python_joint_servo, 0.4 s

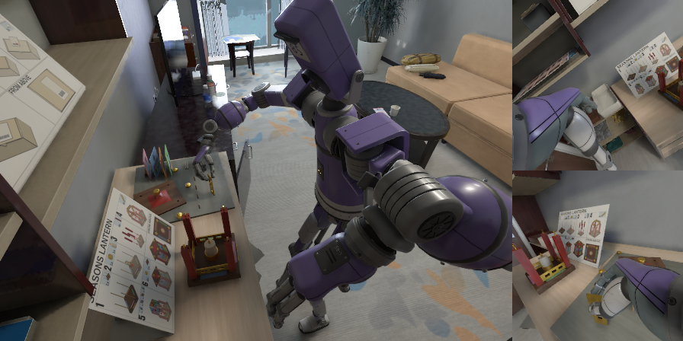R joints 55 68 -64 86 130 -44 -23, 438 -259 114, -25 60 -76, 93 36 -2, 14, tips 15 33 125, 23 61 126, 6 61 126, -10 40 66. L joints 86 107 -39 103 103 -86 2, 300 500 463, 0 0 -100, -100 0 0, 96, tips 15 12 123, 21 -106 124, 4 -106 125, -13 -107 122. Torso joints 518. Base. Camera 414 689 893, -15 -76 -63, -97 23 -4
right.servo_j([0.964, 1.194, -1.121, 1.499, 2.269, -0.767, -0.398])
right.gripper.move(0.014)
right.move_thumb(0.015, 0.033, 0.125)
right.move_index(0.023, 0.061, 0.126)
right.move_middle(0.006, 0.061, 0.126)
right.move_ring(-0.010, 0.040, 0.066)
left.servo_j([1.504, 1.875, -0.681, 1.800, 1.802, -1.497, 0.031])
left.gripper.move(0.096)
left.move_thumb(0.015, 0.012, 0.123)
left.move_index(0.021, -0.106, 0.124)
left.move_middle(0.004, -0.106, 0.125)
left.move_ring(-0.013, -0.107, 0.122)
torso.move(0.518)
base.move(0.000, 0.000, 0.000)

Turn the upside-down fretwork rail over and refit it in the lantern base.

right.servo_j([1.072, 1.260, -1.227, 1.713, 1.853, -0.625, -0.123])
right.move_thumb(0.014, 0.032, 0.125)
